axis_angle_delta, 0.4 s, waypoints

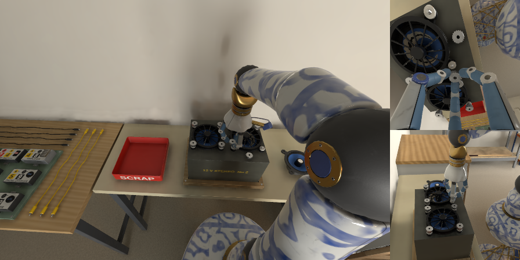R 422 36 232, 1 0 -100, -65 76 0, 20, tips 0 -18 146, 16 8 146, -15 9 146. Base. Camera 20 155 711, 69 4 -73, 5 -100 0

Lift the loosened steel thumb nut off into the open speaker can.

position: -1.3 3.8 -0.1; rotation: 0.01 0.01 -1.00 50.0; gripper: 0.5; thumb: 0.0 1.0 -0.4; index: -1.2 -0.7 -0.6; middle: 1.2 -0.8 -0.7
base: 0.0 0.0 0.0
